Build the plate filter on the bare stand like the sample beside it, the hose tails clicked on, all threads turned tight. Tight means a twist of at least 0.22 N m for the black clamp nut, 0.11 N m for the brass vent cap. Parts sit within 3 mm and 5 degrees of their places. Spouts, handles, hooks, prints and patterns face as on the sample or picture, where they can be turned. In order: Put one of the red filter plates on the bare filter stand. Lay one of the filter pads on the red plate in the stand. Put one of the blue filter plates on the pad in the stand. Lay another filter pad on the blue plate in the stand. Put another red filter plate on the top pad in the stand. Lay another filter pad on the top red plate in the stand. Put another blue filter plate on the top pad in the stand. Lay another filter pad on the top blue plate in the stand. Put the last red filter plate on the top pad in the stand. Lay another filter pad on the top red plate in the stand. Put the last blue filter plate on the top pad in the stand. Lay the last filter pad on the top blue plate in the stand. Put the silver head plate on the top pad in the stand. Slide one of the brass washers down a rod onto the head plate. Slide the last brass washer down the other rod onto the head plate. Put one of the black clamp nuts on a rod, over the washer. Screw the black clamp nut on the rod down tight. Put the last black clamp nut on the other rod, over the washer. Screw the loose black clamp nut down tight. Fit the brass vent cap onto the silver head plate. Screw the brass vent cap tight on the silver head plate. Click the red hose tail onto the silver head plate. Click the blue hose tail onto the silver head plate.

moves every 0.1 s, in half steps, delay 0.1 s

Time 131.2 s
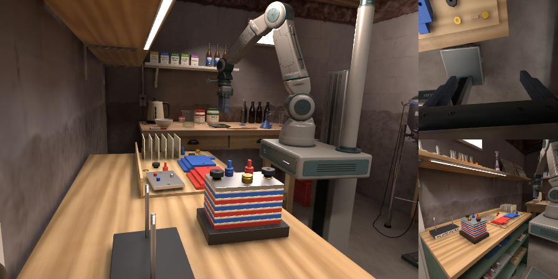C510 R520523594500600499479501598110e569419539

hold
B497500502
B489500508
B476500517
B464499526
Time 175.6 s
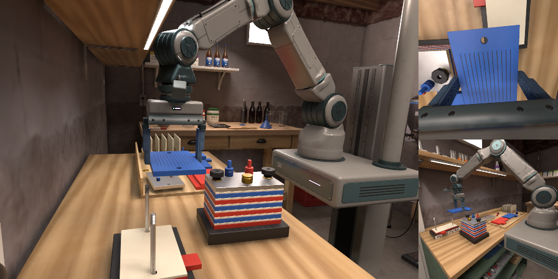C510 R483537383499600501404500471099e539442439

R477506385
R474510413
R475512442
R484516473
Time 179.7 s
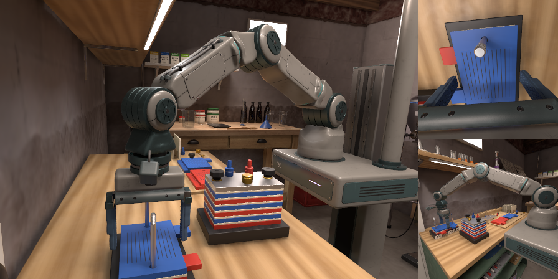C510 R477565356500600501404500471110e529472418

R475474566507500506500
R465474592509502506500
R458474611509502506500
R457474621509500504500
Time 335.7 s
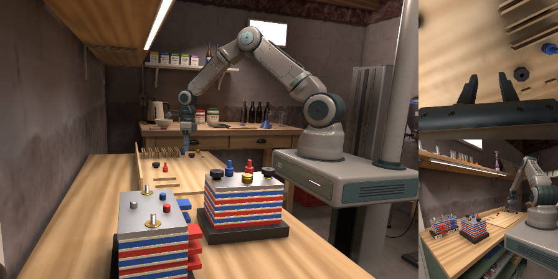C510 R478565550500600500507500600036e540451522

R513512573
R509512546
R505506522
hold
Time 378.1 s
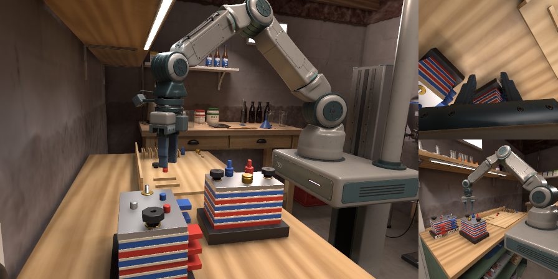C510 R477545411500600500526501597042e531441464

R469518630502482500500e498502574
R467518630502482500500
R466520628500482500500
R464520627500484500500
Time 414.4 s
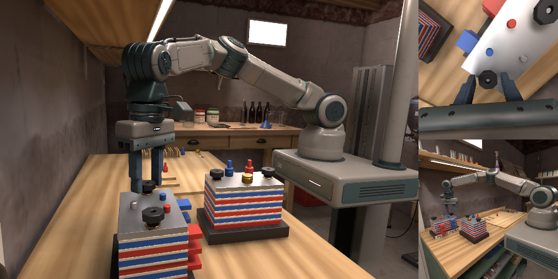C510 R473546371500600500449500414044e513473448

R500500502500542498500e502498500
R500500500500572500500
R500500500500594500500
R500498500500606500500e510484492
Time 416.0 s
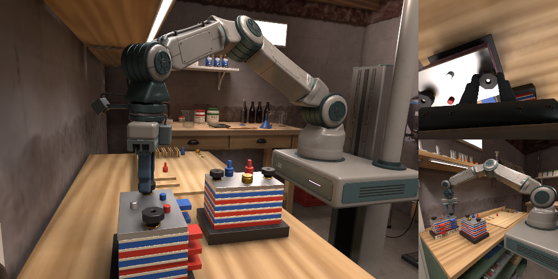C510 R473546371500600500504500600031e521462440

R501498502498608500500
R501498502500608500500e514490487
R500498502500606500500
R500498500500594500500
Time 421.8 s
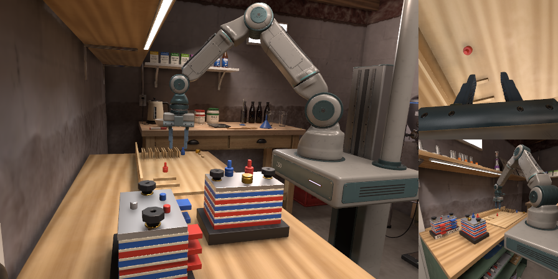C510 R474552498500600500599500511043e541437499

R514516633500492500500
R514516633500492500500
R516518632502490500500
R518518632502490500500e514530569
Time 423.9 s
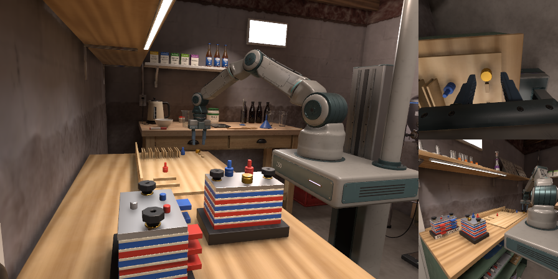C510 R489566590500600500595500532043e550466543

R500522485e501504502
R500532485e499510506
R498536491e495514505
R501534496e493516504
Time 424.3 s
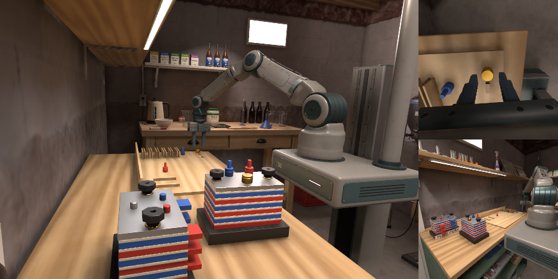C510 R489570588500600500595500533037e550467544

R501528496e495514503
R500514498e498508501
Re500502502
hold
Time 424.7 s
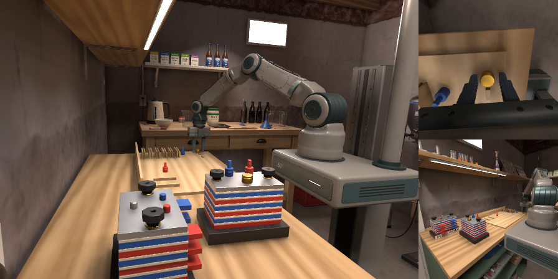C510 R489576588500600500595500532037e549470545

hold
R500500500500500500475
R500500500
hold
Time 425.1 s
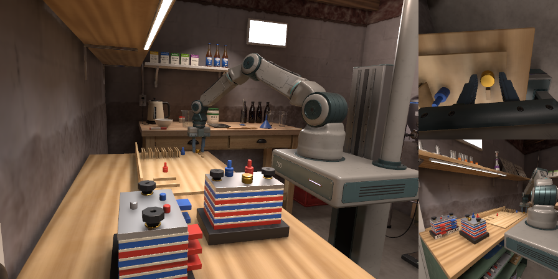C510 R489576588500600500595500532035e549470545

hold
R500498500
R499488498
R498478493502494500500
R494472474502482500500
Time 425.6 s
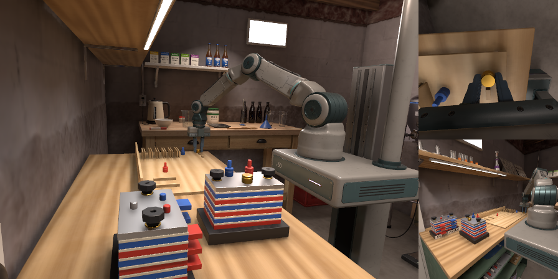C510 R489575588500600500595500532024e549470545

R489472454500468500500
R484472434498456500500
R480472423500446500500
R480474415500442498500
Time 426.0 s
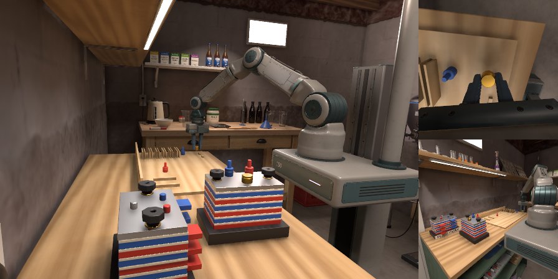C510 R487570579500600500586500551024e550463541

R481476411500442498500e503468478
R483478411500442500500
R483478411500442500500
R484480409498442500500
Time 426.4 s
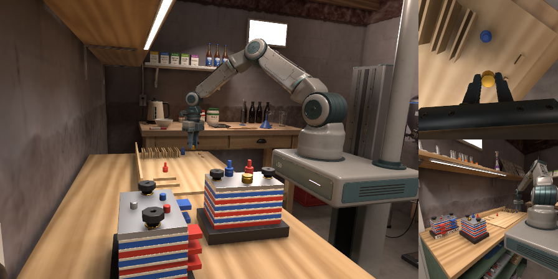C510 R483565561500600501558499581024e551456536

R482480409498442500500
R484480407498442500500
R486478406500442500500
R487480404500442500500e497484479
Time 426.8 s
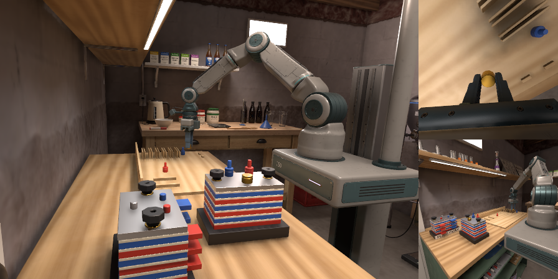C510 R479560543500600500520500598024e550451531

R486480406500442500500e495488480
R486482406500442500500e493490480
R487480404500442500500
R487480402500442500500
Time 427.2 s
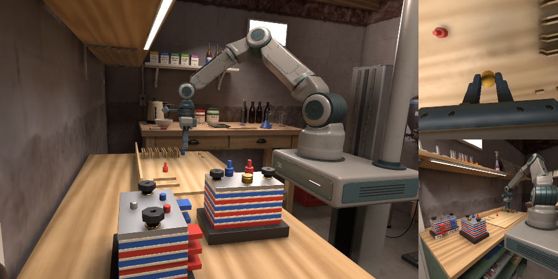C510 R477557523500600501478499598024e549448526

R489482402498442500500
R490482401498444500500
R490482401500444500500e481498479
R490482399500442500500e478502480
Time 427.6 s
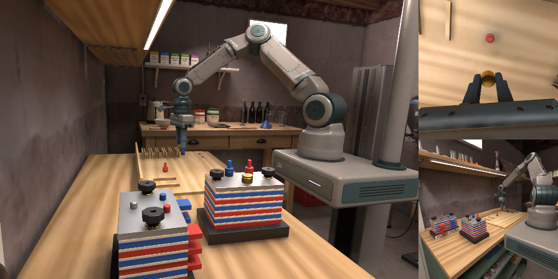C510 R475553503500600500441500581024e546446521

R492482399500442500500e477504478
R493482397500442500500e473506475
R493482397500442500500
R493482397498442500500
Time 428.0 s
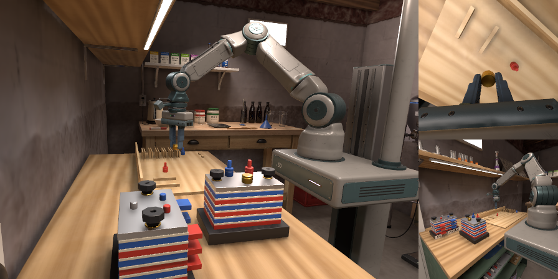C510 R473549483500600501413500550024e541446516

R495484398498442500500
R495484396500442500500
R496484394500442500500
R498484394500442500500e462520462
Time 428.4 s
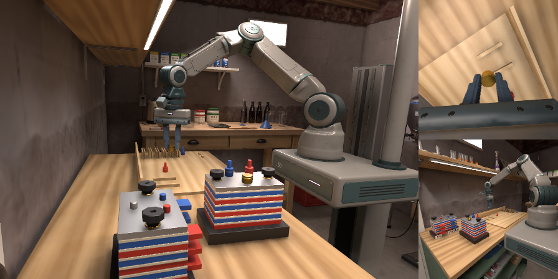C510 R472546461500600500401500510024e534448509

R497484396500442502500e460524461
R498484394500442502500
R498484392498442500500
R500486393500442500500
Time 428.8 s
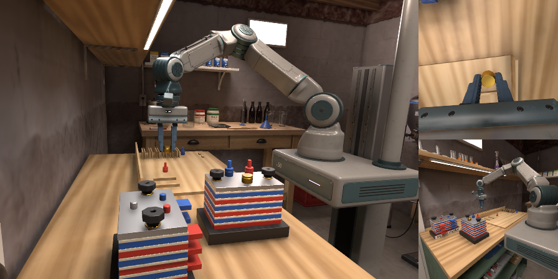C510 R471542440500600500405500469024e526453501

R500488393500442500500
R500488393500442500500e463534435
R501488391498442500500e465536434
R501490391498442501500e468536428
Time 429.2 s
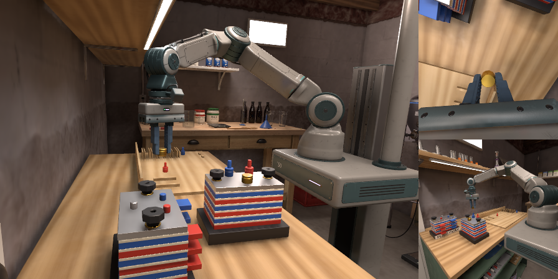C510 R471540418500600501426501433024e519458488

R502490391500442502500e474534421
R504492392500442502500e476536414
R504492392500442500500e484536409
R504496392500442500500e488540406
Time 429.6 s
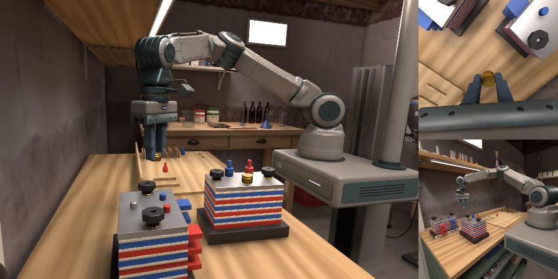C510 R471538395500600500459500409024e513466472

R504498392500442502500
R507502390500442502500
R508504395500444502500
R507512405498450500500
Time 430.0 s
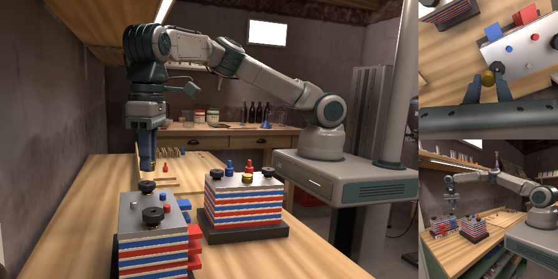C510 R472537373500600501500501400024e512474451

R505518421500456500500
R503522447500470502500
R503520470500484502500
R500512490
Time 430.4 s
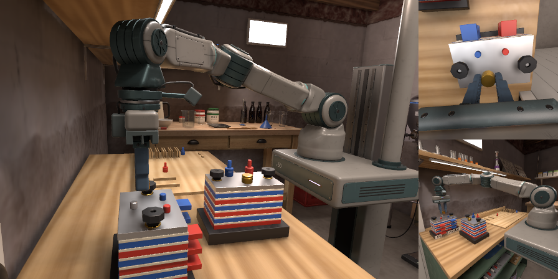C510 R474540356500600501530501405024e515482434

R499504498498498500500
hold
R500498500500500500500
hold
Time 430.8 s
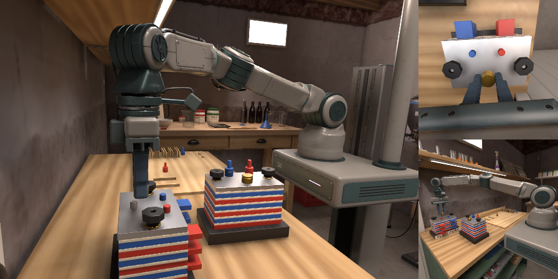C510 R474542354500600500533500406024e515483432

hold
R496500501
R492500500
R490502498
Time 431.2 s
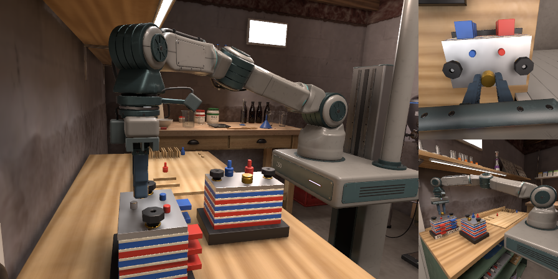C510 R474542355500600500533500406024e515483432

R491502496
R491502496
R490502498
R494504499
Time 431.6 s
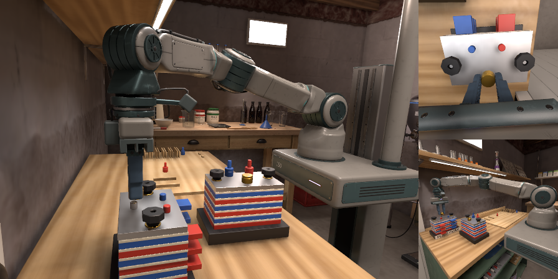C510 R472542354500600500533500406024e516484430

R498504500
R500504500
R500504500
R500508502
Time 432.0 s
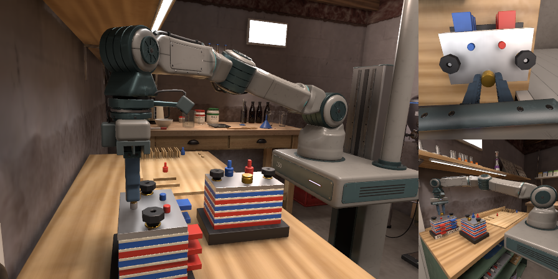C510 R471543354500600500533500406024e516485429

R500510500
R500510500
R500510500
R500510502
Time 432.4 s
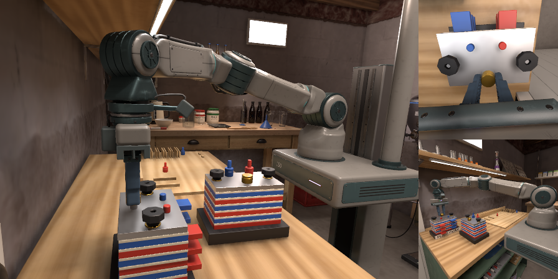C510 R471545354500600500533500406024e516486429

R500508502
R500504500
hold
hold
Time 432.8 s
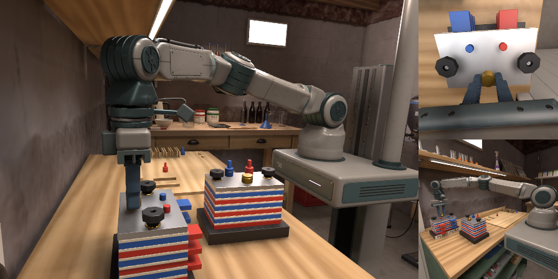C510 R471546354500600500533500406024e516487429

R500504500500518500500e496508501
R500504500500542500500
R500504500500576500500
R500504500500602500500
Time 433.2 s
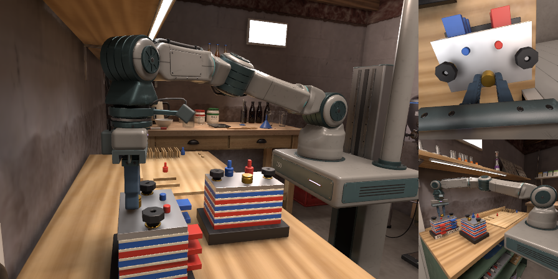C510 R471546354500600500514500401024e515487430

R500504500500616500500
R498504500500618500500e503496497
R498504500500618500500
R498504500500620500500
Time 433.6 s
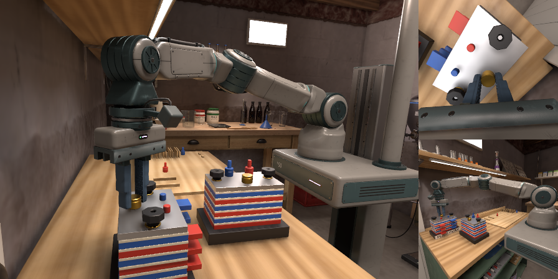C510 R471546354500600500439500421024e516485429

R498504500500620500500
R498502500500620500500e501496494
R498502500500618500500
R496502499500618500500
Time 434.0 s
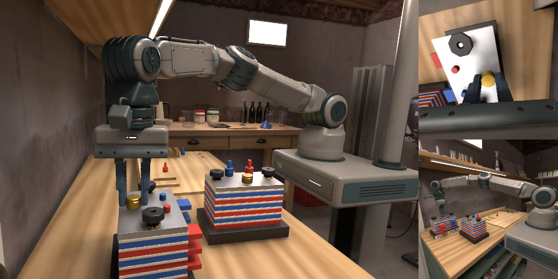C510 R471546354500600501400500492024e517483429

R496502499500620500500
R496502499500620500500
R496502499500620500500e505494495
R496502499500620500500
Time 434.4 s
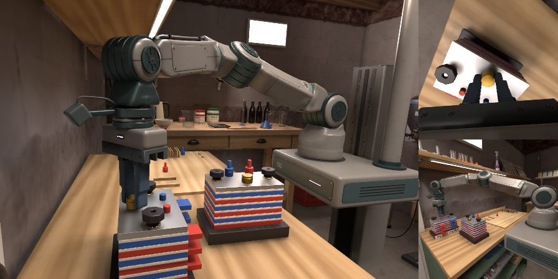C510 R471547354500600501427500568024e519481427

R494502499500620500500
R494502499500618502500
R494502500500618502500e505490497
R494502500500620502500
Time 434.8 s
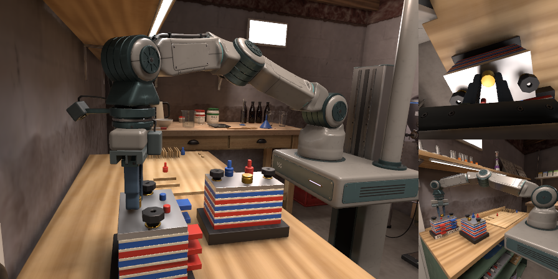C510 R472547354501600500511500599024e520479426

R494502500500620500500
R495502503500620500500
R495502503501620502500e507492496
R495502503502620500500
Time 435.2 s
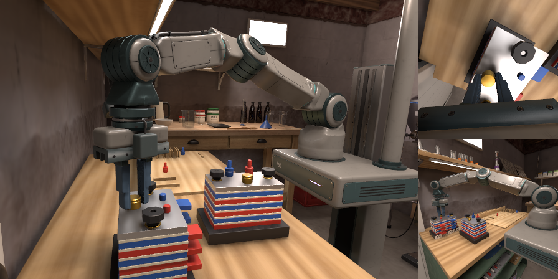C510 R471547353501600500581500558024e522477424

R495502503502618500500
R495502505502616500500
R497500505502596500500
R497500505500572500500
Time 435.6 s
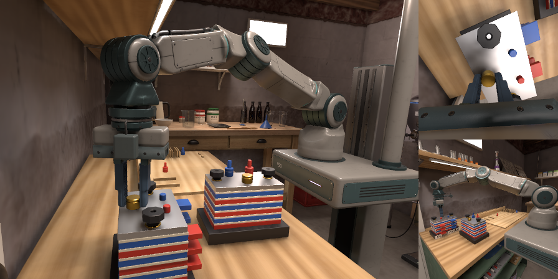C510 R471547353501600500600499492024e523476423

R497500505500540500500
R497500505502516500500
R497500505502504500500
hold
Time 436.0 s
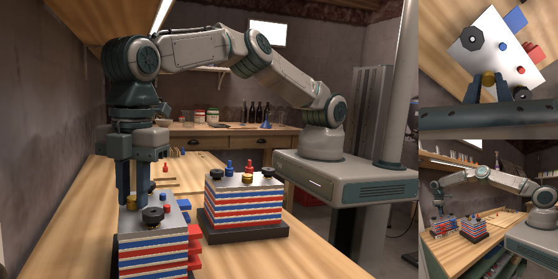C510 R471547353500600500595500468024e524475422

R500500502500500500500
hold
hold
hold
R500500500
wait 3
R500500502500498500512
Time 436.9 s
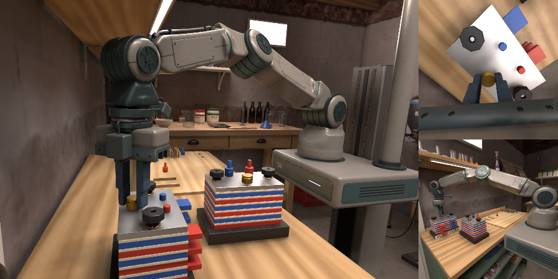C510 R471547353500600500595500468024e525475422

R499500504502490500500
R497500503502478500500
R500500502500456500500
R500500500500434500500
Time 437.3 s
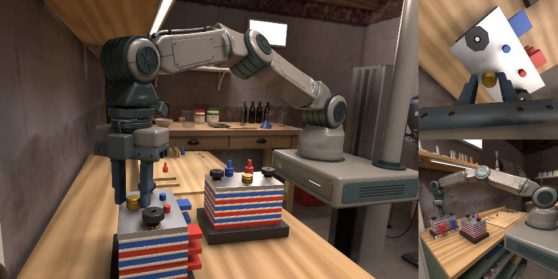C510 R471547354500600501598500479036e524475422

R500500502500410500500
R500500500500392500500
R500500500500384500500e486510513
R500500500500384500500
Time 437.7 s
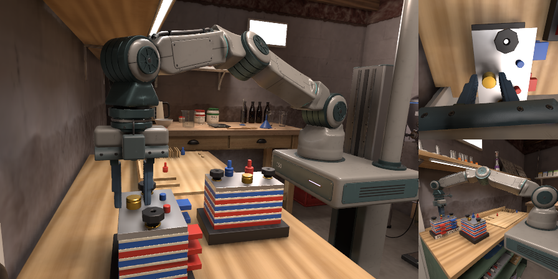C510 R471547354500600501590500543036e523476423

R500500502500384500500
R502500500500382500500
R502500499500382500500
R500502500500384498500
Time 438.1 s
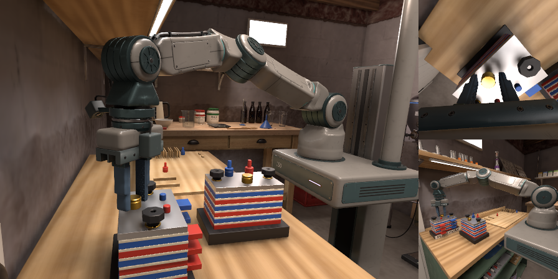C510 R471547354500600500529500596036e521477425

R500500502500384498500e490516508
R500500500500382500500
R500500500500382500500
R500500500500384500500
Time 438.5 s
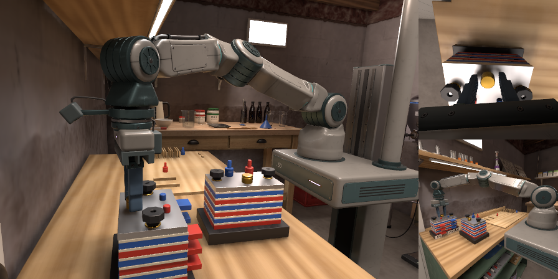C510 R471547354500600500449500586036e519480427

R500500500500384500500e492512508
R500500502500382500500
R500500500500382500500
R500500498500384500500
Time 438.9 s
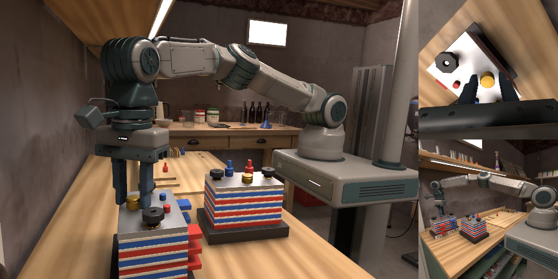C510 R471547354500600501402500520036e518482428

R502498500500384500500
R500500502500382500500e494512509
R500500500498382500500
R500502500500388500500
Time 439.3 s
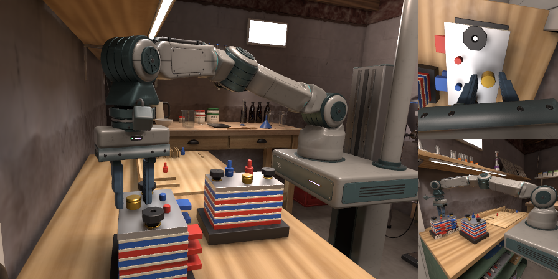C510 R471547354500600501419500441036e517484428

R500498500500406500500
R502498499500430500500
R500500500500462500500
R500500500500486500500
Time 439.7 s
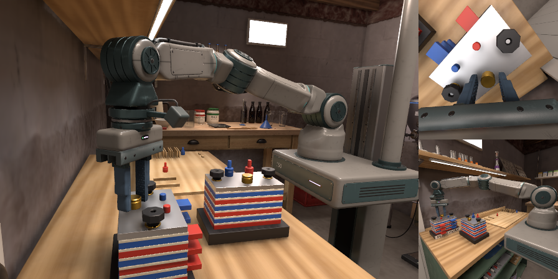C510 R471547354500600501466501406036e516485429

hold
hold
R500500500500520500475
R500500500500542500500e500502502
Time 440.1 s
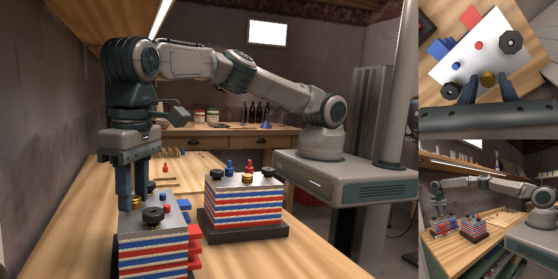C510 R471547354500600501468501405036e516485429

R500500500500572500500
R500500500500596500500
R500500500500608500500
R500500500500610500500e502492499
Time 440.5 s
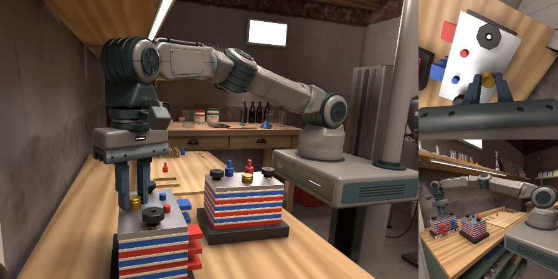C510 R471547354500600500423501436024e517485429

R500500500500610500500
R500500500500610500500
R500498500502610500500
R500498500500610500500e503494497
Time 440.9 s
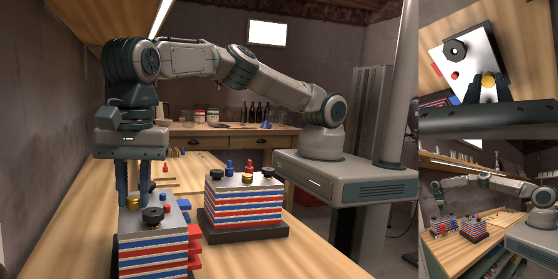C510 R471547354500600500402500518024e518482428

R500498500500612500500
R500498500500612500500
R500498500500610500500
R500498500500610500500
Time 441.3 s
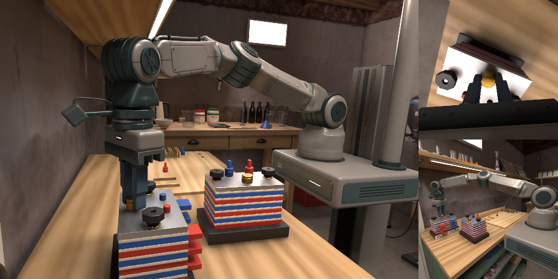C510 R471547354500600500436500576024e519481427

R500498500500610500500
R500498500500610500500e505492495
R500498500500610500500
R500498500500610500500
